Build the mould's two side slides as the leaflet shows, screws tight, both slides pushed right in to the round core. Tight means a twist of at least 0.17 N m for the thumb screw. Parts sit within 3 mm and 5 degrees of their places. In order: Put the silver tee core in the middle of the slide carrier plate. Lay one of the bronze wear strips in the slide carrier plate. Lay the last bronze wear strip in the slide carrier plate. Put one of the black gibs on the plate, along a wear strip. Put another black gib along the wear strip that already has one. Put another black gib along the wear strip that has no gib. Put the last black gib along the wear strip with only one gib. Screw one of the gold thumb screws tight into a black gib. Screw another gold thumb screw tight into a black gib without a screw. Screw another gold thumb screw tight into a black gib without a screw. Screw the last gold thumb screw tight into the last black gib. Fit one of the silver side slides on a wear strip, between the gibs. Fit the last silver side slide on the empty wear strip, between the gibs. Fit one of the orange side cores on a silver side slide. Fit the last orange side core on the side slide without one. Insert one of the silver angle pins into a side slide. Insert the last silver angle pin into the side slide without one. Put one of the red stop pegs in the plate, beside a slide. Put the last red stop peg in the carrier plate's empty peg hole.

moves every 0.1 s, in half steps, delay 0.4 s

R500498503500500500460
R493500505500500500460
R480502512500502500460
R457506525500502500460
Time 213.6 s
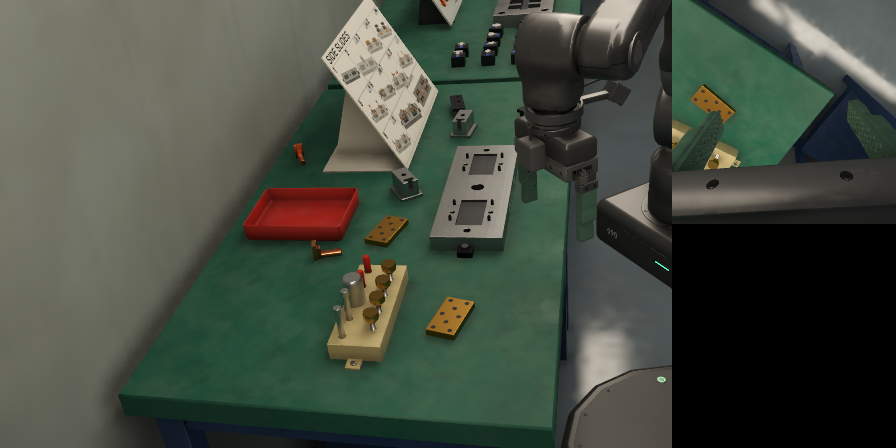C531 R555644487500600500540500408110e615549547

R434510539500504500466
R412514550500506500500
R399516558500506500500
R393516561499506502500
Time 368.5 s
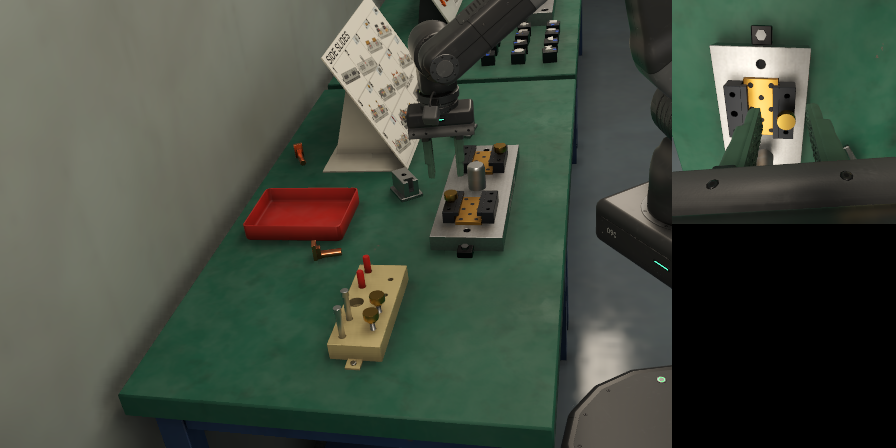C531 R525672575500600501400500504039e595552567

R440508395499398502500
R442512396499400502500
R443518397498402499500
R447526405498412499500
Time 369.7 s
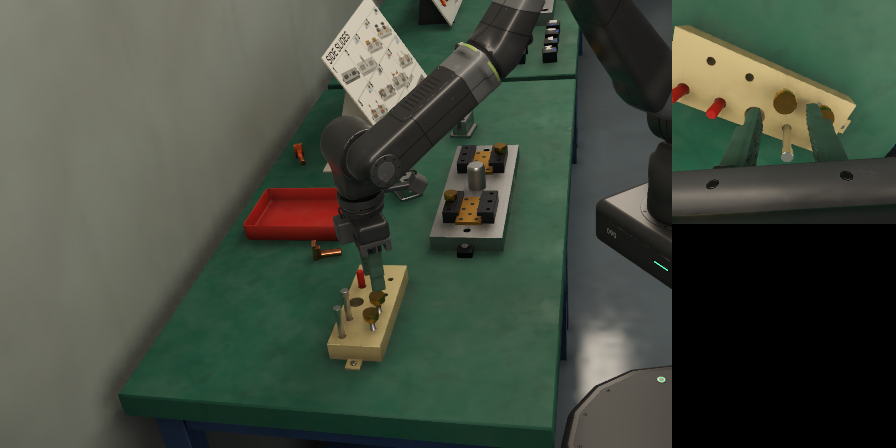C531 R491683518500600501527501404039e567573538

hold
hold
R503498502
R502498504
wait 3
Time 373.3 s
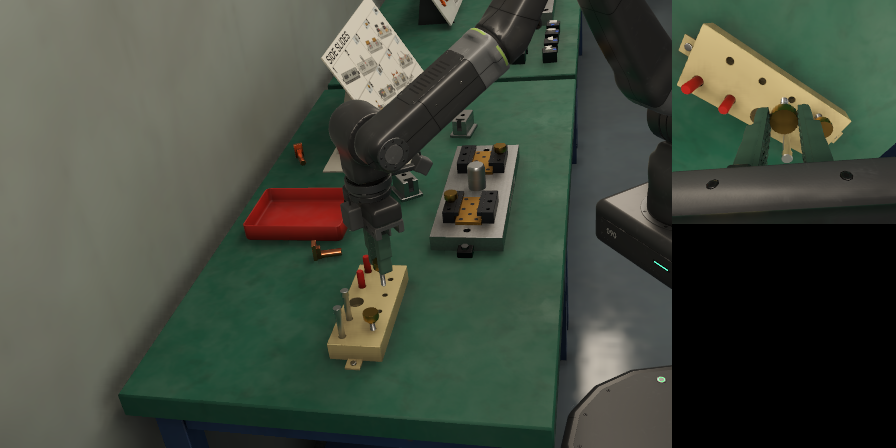C531 R496677524500600500547500412024e570569541

R573486588503398500500
R573488588500398500500
R572492590500398500500
R572496590500398500500
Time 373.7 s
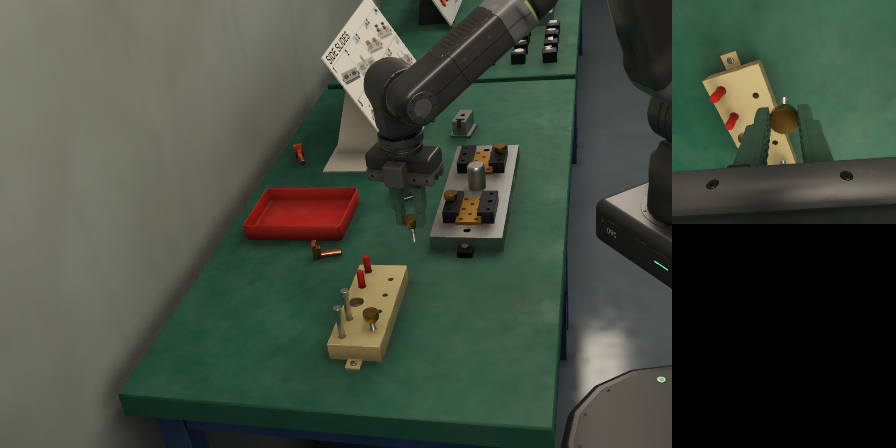C531 R510671542500600499593500464024e583559552

R572502587501398498500
R570508586503400500500
R565518579502410501500
R557528567500422500500
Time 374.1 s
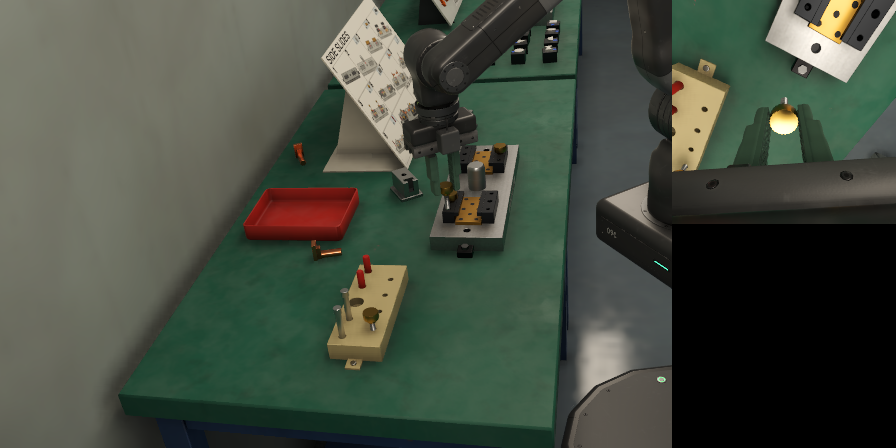C531 R526669561500600499592500539024e596552561

R538536545501446498500
R520540526501468498500
R509536512
R503526502500496500500
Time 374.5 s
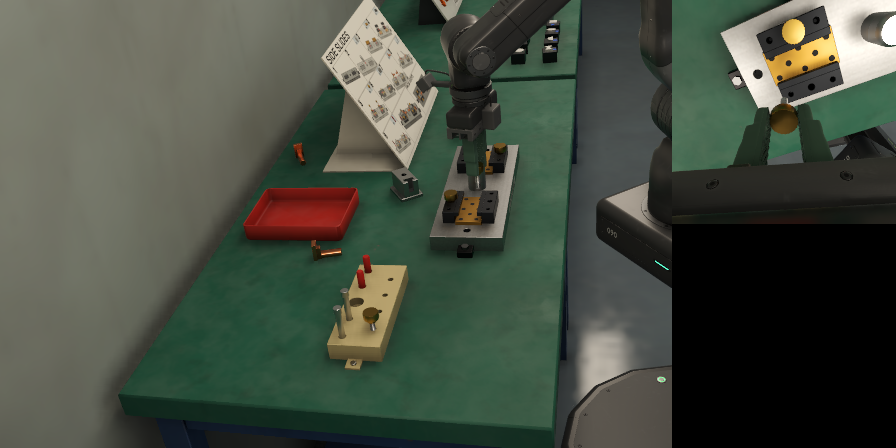C531 R541672579500600500545500589024e606549567

R501512498
hold
hold
hold
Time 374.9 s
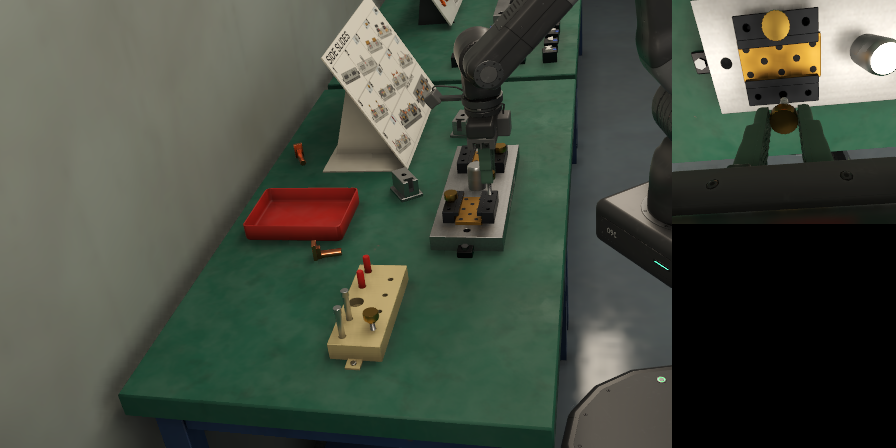C531 R545680584501600500525500597024e602550569

hold
hold
R501500498
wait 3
R500502500
R498504499500500503500
R500506500
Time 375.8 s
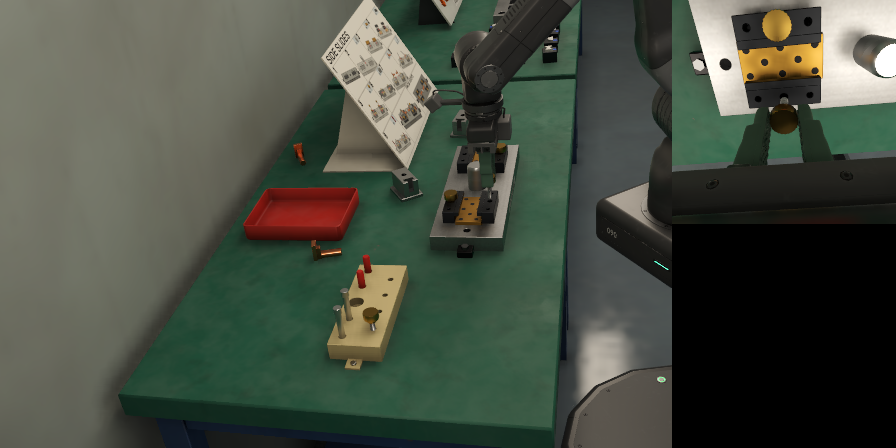C531 R545681584501600500525500597024e601550569

R503506500
R501506498
R501506498
R500504500
R500502500
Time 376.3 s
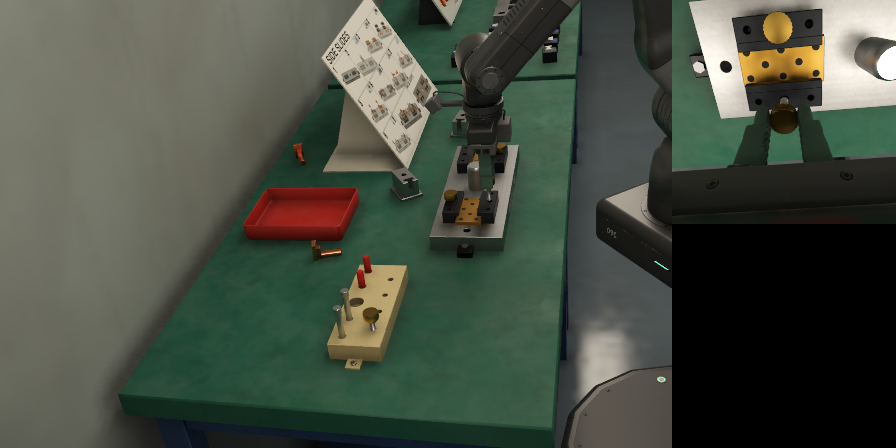C531 R545682584500600500525500597024e600550569

hold
hold
hold
R503506500
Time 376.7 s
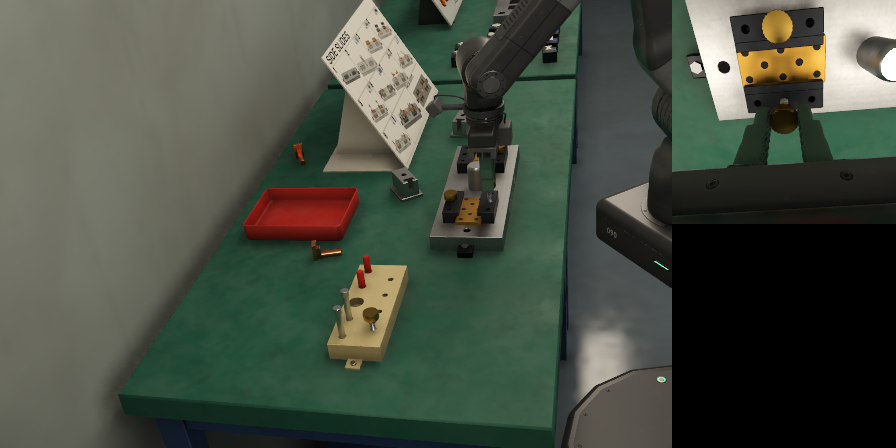C531 R545684584500600500525500597024e599551569

R503514500
R501518498
R500518500
R503514500
R503508500
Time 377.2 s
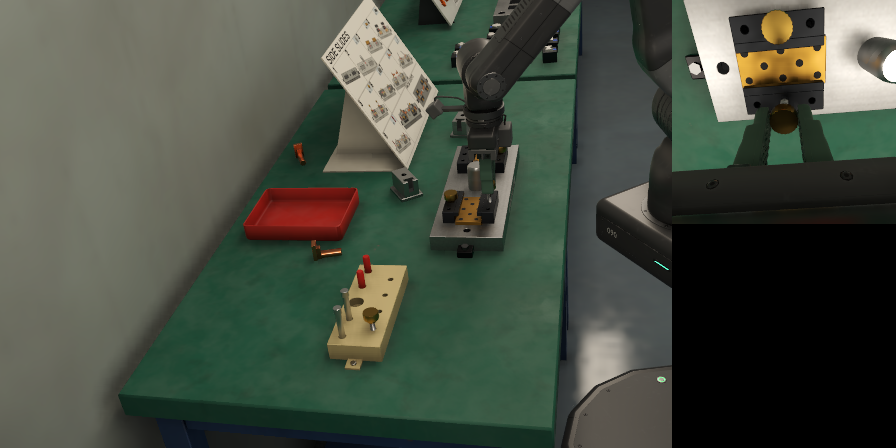C531 R545685584500600500525500597024e598551569

hold
R501502498
hold
hold
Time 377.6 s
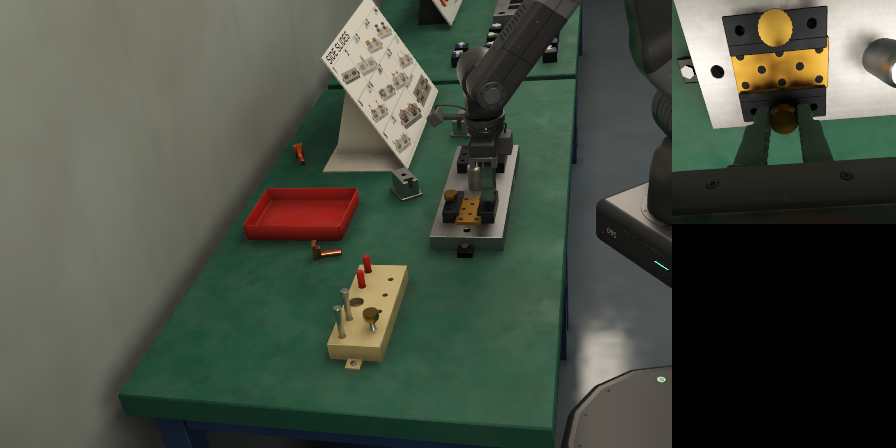C531 R545688584500600500525500597024e594552569

R501502498500548500500
R501502498500598500500
R501502498500618500500
R500502497500618500500
R500502497500618500500
R500502497500620500500
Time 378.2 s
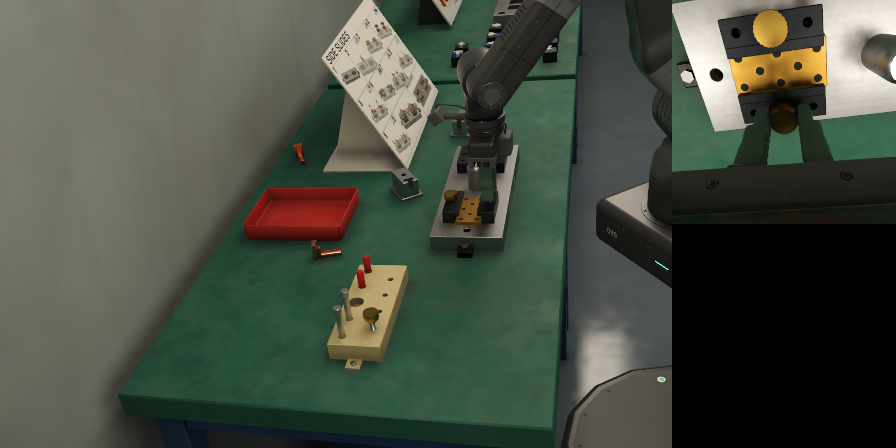C531 R545688584500600500538500592024e594552569

R500502497500620500500
R500502497500620500500
R500502497499618502500
R500502497499618502500
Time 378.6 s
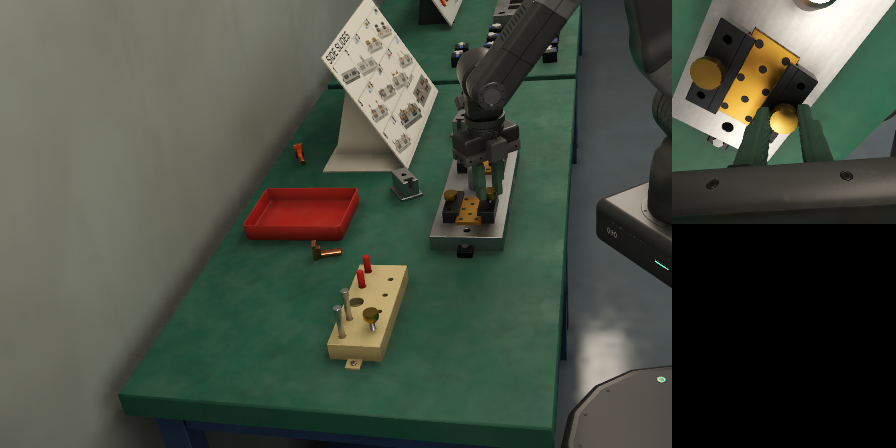C531 R545688584500600500595500530024e594552569

R500502497500620500500
R500500497500620500500
R500500497499620502500
R500500497500620500500
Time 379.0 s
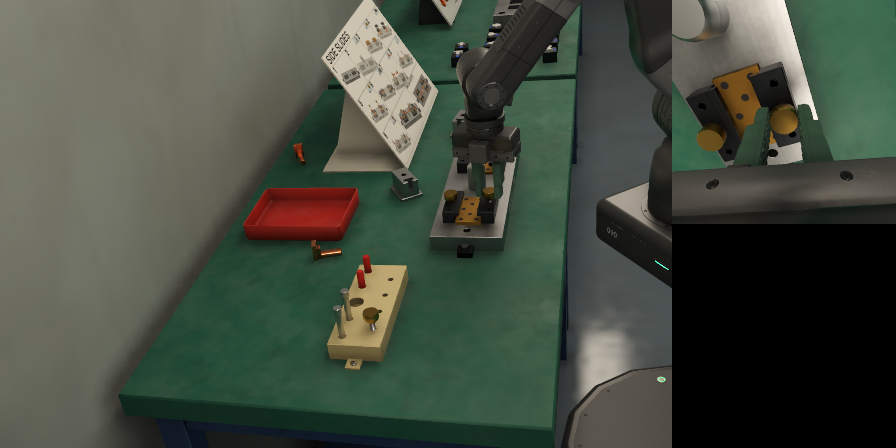C531 R545688584500600500583500444024e594552569

R500500497500618500500
R500500497500618503500
R500500497502620501500
R500500497500620500500
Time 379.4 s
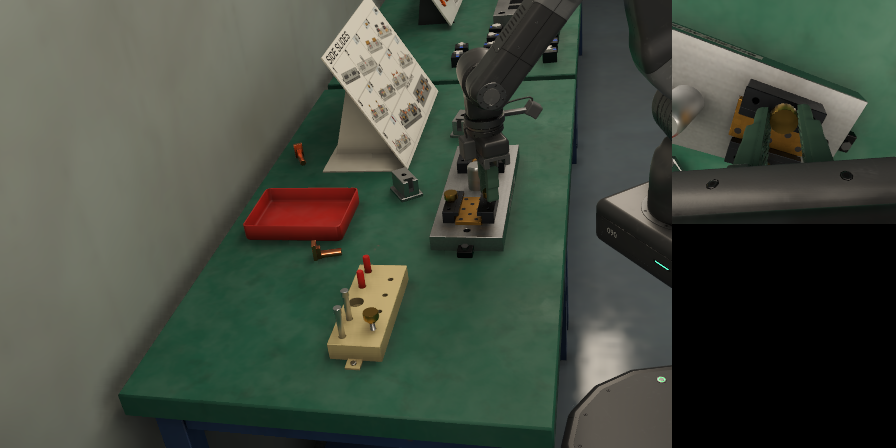C531 R545688584500600500509500400024e594552569

R500500497499618502500
R500500497500618500500
R500500497500620500500
R500500497499620502500
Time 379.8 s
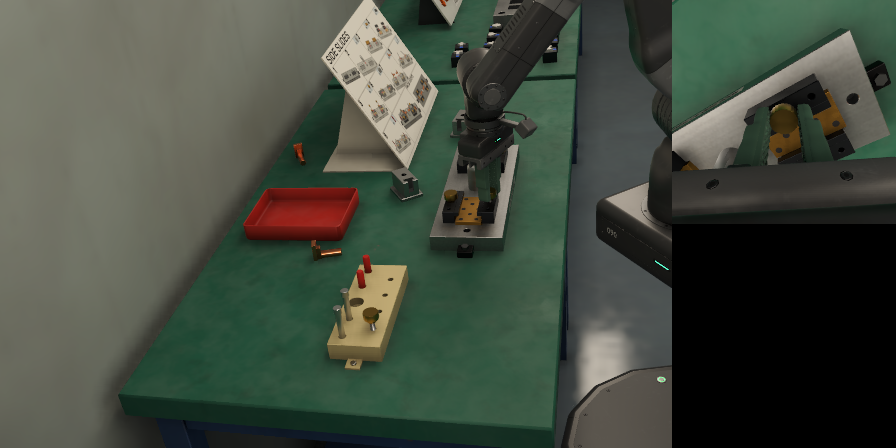C531 R545689584500600500428500431024e594552569

R500500497499620502500
R501500498502620501500
R501500498502618501500
R501500498500610500500
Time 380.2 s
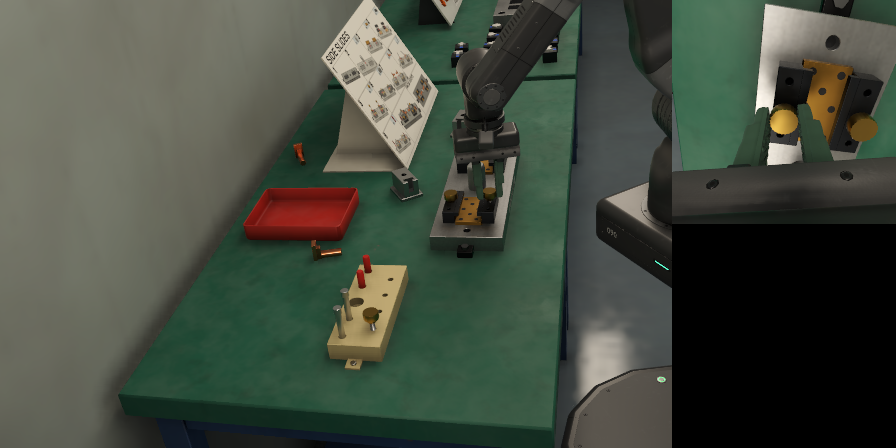C531 R545689584500600500401500513024e593553569

R501500498500570500500
R501500498502526501500
hold
hold
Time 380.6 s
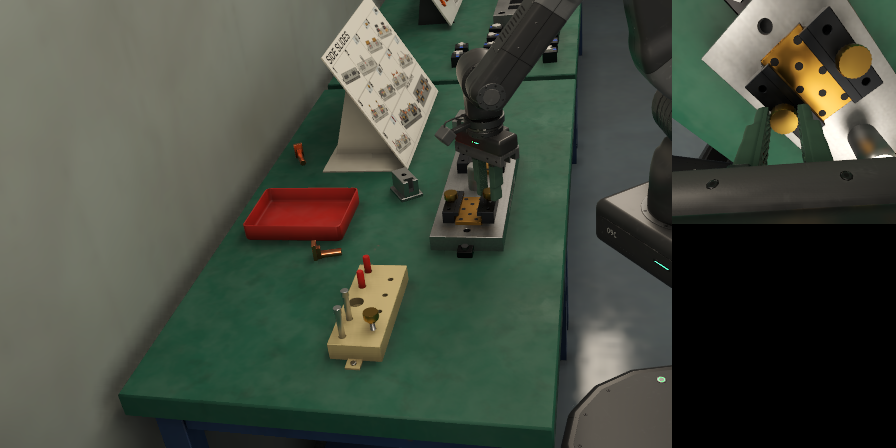C531 R545689584500600500447500585024e593553569

R501500498500500500514
R501500498500500500510
hold
hold
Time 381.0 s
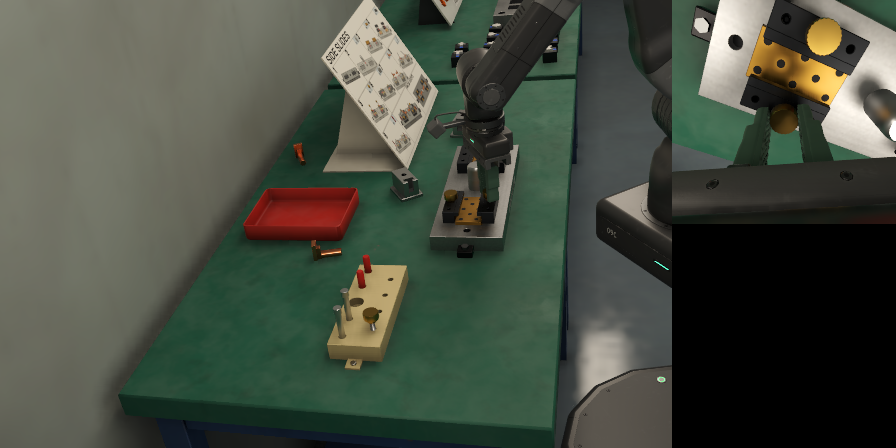C531 R545689584500600500476500597024e593553569

R501500498500492500500
R501498498500454500500
R500498500500412500500
R500498500500394500500
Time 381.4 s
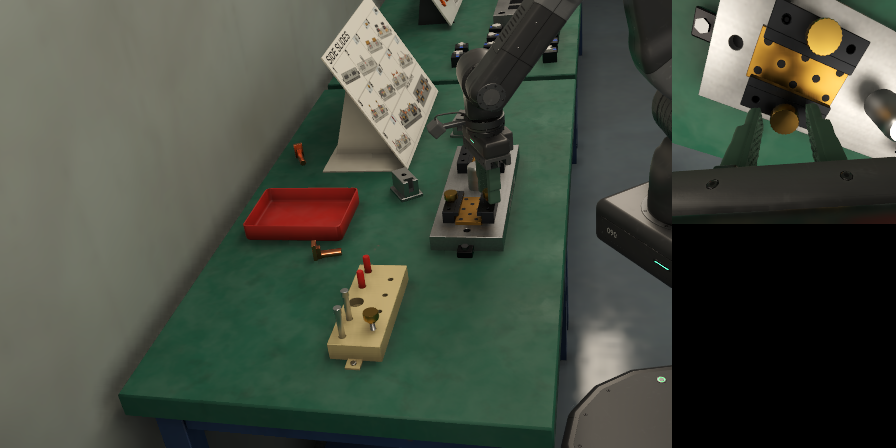C531 R545689584500600500476500597034e593553569

R503500500500390500500
R503500500500390500500
R500498500500390500500
R500498500500390500500
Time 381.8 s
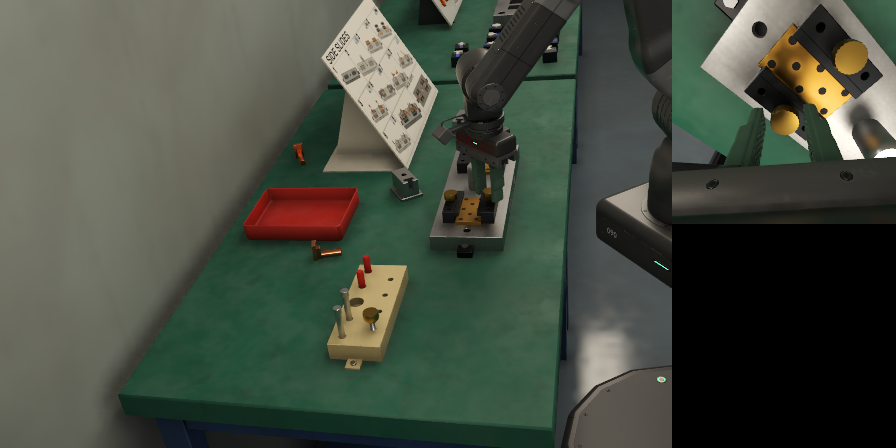C531 R545689584500600500437500578034e593553569

R503500500500390500500
R503500500500390500500
R500498500500392500500
R500498500500392500500
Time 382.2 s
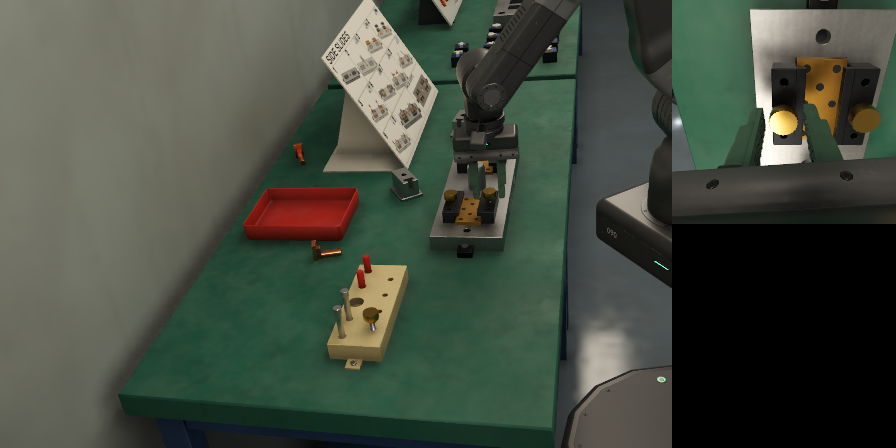C531 R545689584500600500400500505034e594553569

R501500498500390500500
R503500500501390498500
R503500500501390498500
R501500498500390500500
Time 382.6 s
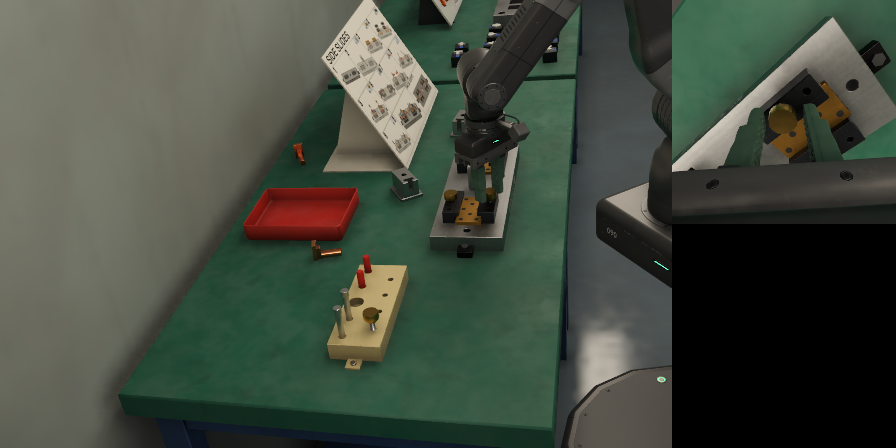C531 R545688584499600500428500430034e594552569

R500498500500390500500
R500498500500390500500
R501500498500392500500
R503500500500392500500
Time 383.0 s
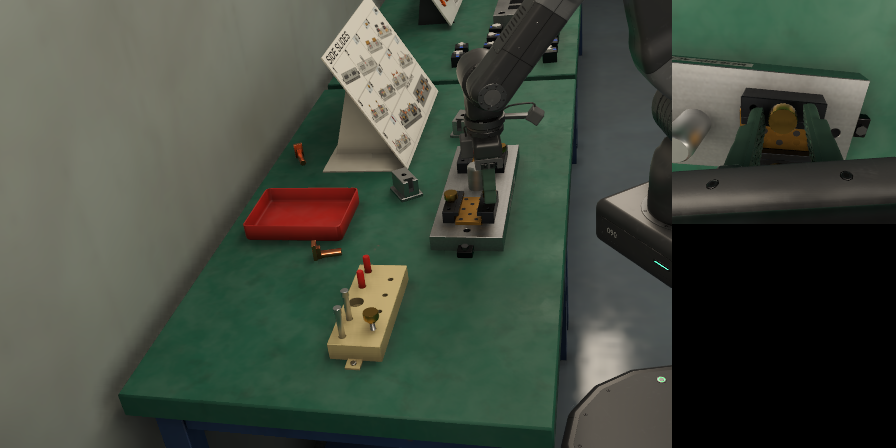C531 R545689584500600500504500400034e594552569

R503498500500390500500
R500498500500390500500
R500500500500390500500
R501500498500390500500
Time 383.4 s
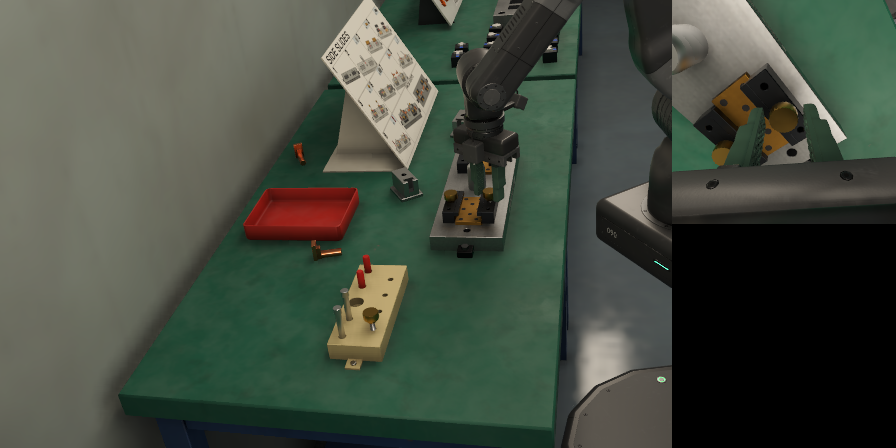C531 R545689584500600500576500435034e594552569

R503500500502390501500
R503498500502390501500
R500498500500390500500
R500500500500392500500
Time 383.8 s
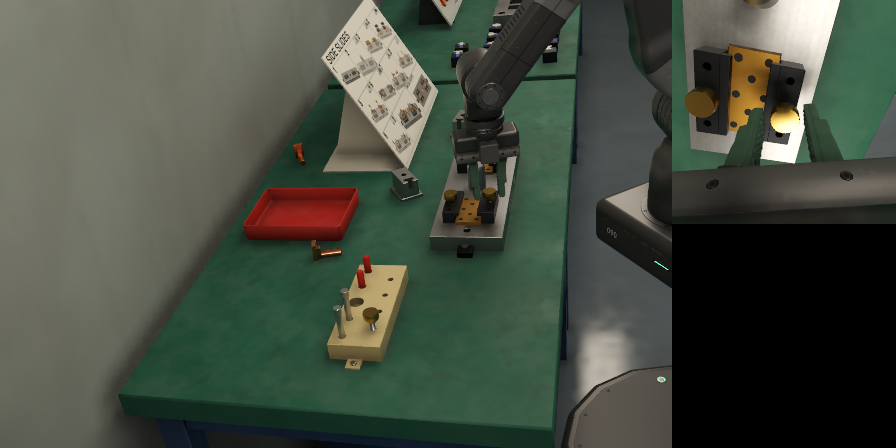C531 R545689584500600500599500512034e593553569

R503500500500400500467
R503500500500436500500
R500498500500476500500
hold
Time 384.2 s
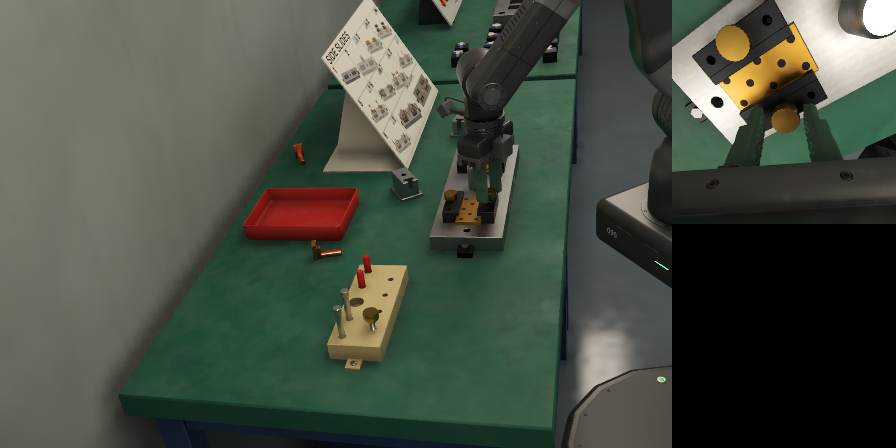C531 R545688584500600500558500582034e594552569

hold
hold
R501500498500510500500
R501500498500550500500
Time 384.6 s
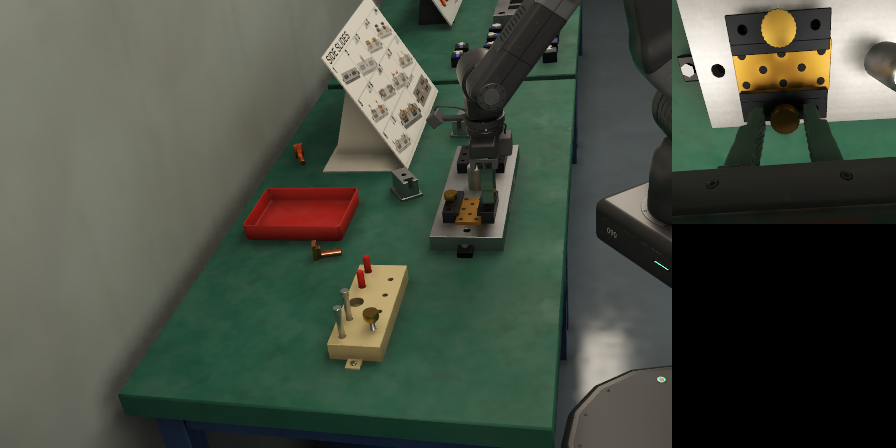C531 R545688584500600500522500598026e594552569

R502500497500594500500
R502500497500614500500
R502500497500618500500
R502500497500620500500
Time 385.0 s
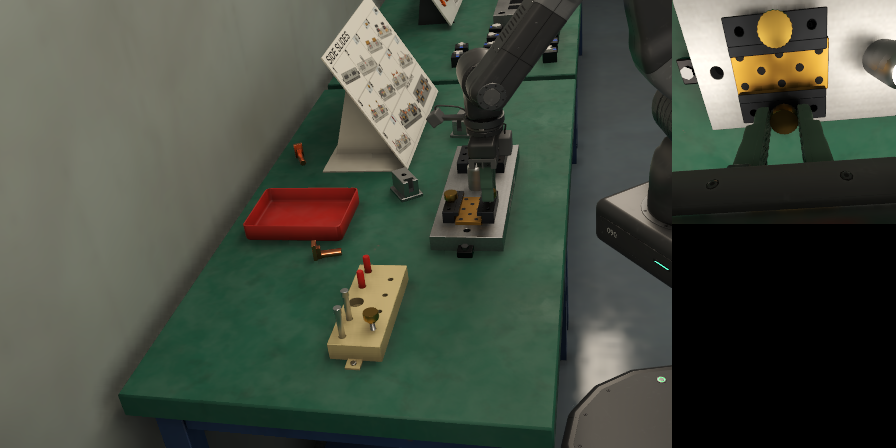C531 R545688584500600500530500595024e594552569

R501500496500620500500
R501500496500618500500
R500500497500618500500
R500500497500620500500
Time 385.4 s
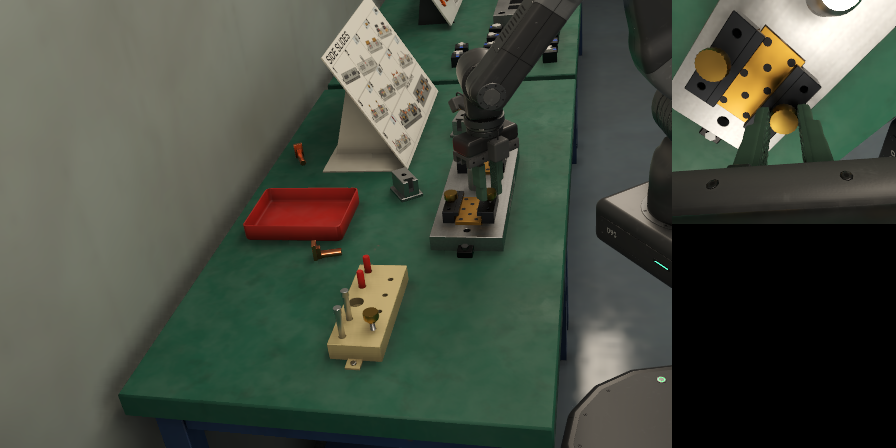C531 R545689584500600500591500542024e594552569

R500500497502620501500
R500500497502620501500
R500500497499620502500
R500500497499618502500
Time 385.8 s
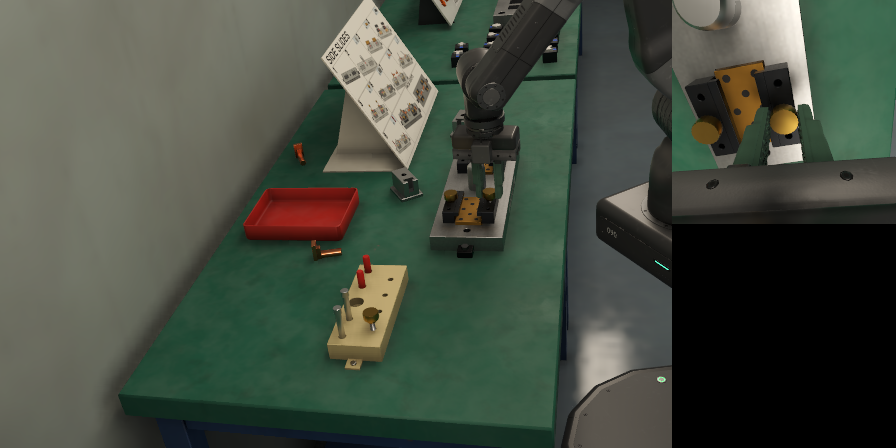C531 R545689584500600500590500456024e593553569

R500500497502618501500
R500500497502618501500
R500500497500620503500
R498500499499620502500
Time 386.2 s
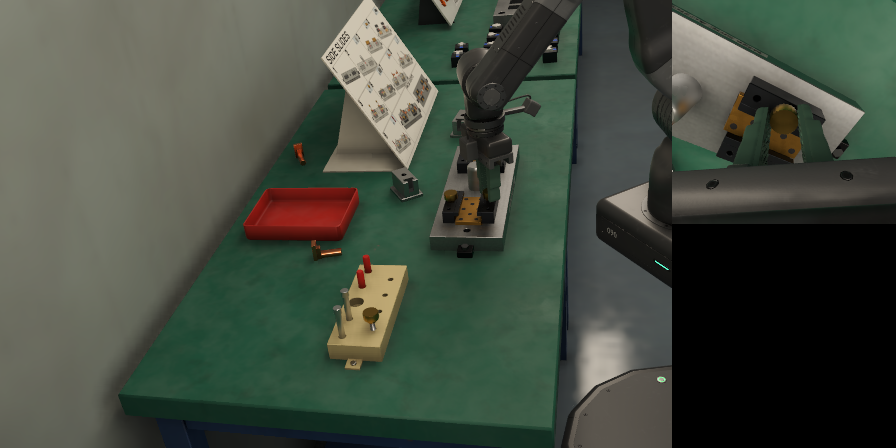C531 R545689584500600500521500402024e594553569

R498500499500618500500
R498500499500618500500
R498500499502618501500
R500500500502618501500
